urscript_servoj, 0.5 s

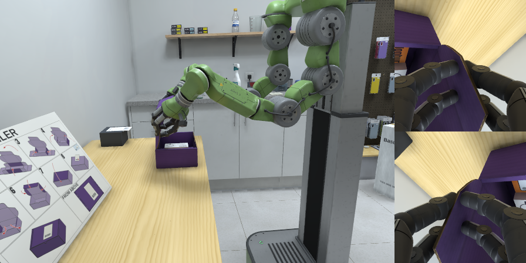R joints 7 -6 43 85 56 -101 -126, 626 -157 163, 61 35 -71, -76 49 -42, 0, tips 18 -8 146, 18 8 146, -18 7 146, -18 -8 146. L joints 6 -8 50 78 56 -100 -128, 629 147 165, 60 -36 -71, 78 46 42, 0, tips 18 6 146, 18 -9 146, -18 -9 146, -18 6 146. Torso joints 725. Base. Camera 552 1085 404, -6 -96 -26, -100 8 -4
servoj([0.1185, -0.0976, 0.7469, 1.4783, 0.9781, -1.7590, -2.1948]) # right
rq_move(255) # right
set_thumb([0.018, -0.008, 0.146]) # right
set_index([0.018, 0.008, 0.146]) # right
set_middle([-0.018, 0.007, 0.146]) # right
set_ring([-0.018, -0.008, 0.146]) # right
servoj([0.1028, -0.1334, 0.8640, 1.3661, 0.9740, -1.7368, -2.2400]) # left
rq_move(255) # left
set_thumb([0.018, 0.006, 0.146]) # left
set_index([0.018, -0.009, 0.146]) # left
set_middle([-0.018, -0.009, 0.146]) # left
set_ring([-0.018, 0.006, 0.146]) # left
set_torso([0.725])
set_base([0.000, 0.000, 0.0000])

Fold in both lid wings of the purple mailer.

servoj([-0.0334, -0.2040, 0.7942, 1.5723, 0.6398, -1.6997, -1.7834]) # right
rq_move(254) # right
set_thumb([0.018, 0.005, 0.140]) # right
set_index([0.018, -0.011, 0.136]) # right
set_middle([-0.018, -0.012, 0.136]) # right
set_ring([-0.018, 0.010, 0.136]) # right
servoj([-0.0476, -0.2549, 0.9145, 1.4719, 0.6277, -1.6640, -1.8246]) # left
set_thumb([0.018, -0.006, 0.140]) # left
set_index([0.018, 0.009, 0.136]) # left
set_middle([-0.018, 0.009, 0.137]) # left
set_ring([-0.018, -0.011, 0.136]) # left
set_base([0.000, 0.000, -0.0002])
